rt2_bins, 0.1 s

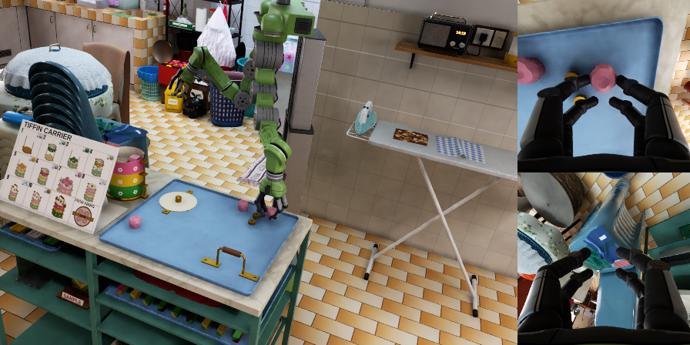R 516 -265 992, 52 -9 -85, -39 86 -33, 35, tips 18 -26 147, 18 25 146, -18 25 146, -18 -26 146. L 30 650 870, -1 -2 -100, -86 52 0, 33, tips 18 24 146, 18 -26 147, -18 -16 145, -18 16 144. Base. Camera 189 2063 1761, -6 -89 -46, -99 1 11

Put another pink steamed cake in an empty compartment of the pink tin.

0 128 128 128 128 128 128 183 128 128 128 128 128 128 128 128 128 128 128 128 143 124 138 127 128 103 219 128 128 128 128 128 128 128 128 128 128 128 128 128 128 128
